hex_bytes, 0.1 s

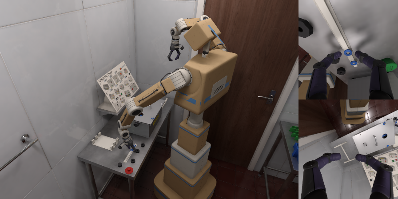R 204 595 1488, 0 100 0, -76 0 -65, 33, tips 0 -25 130, 0 24 130. L -138 1148 1033, 17 97 18, -74 0 67, 34, tips 0 25 146, 0 -25 147. Base. Camera 1173, 0 55 84, 100 0 0

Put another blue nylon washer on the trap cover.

800800800800800800BE280080080080080080080680280C800800800B9E800800800800800800800800800
